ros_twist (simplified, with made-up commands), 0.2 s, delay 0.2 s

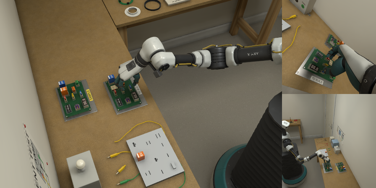R 546 -563 95, 0 -12 -99, 98 -22 3, 39, tips 15 19 125, 24 74 125, 6 74 125, -10 41 64, -22 39 59. Base. Camera 953 172 1140, -33 -51 -80, -84 55 -1

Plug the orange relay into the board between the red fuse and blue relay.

twist: {linear: {x: 0.094, y: 0.224, z: -0.001}, angular: {x: -0.40, y: 0.08, z: 0.03}}
gripper: {position: 0.040}
thumb: {thumb_x: 0.000, thumb_y: 0.000, thumb_z: 0.000}
index: {index_x: 0.000, index_y: 0.000, index_z: 0.000}
middle: {middle_x: 0.000, middle_y: 0.000, middle_z: 0.000}
ring: {ring_x: 0.000, ring_y: -0.005, ring_z: 0.003}
little: {little_x: 0.000, little_y: 0.000, little_z: 0.000}
cmd_vel: {linear: {x: 0.000, y: 0.000}, angular: {z: 0.00}}
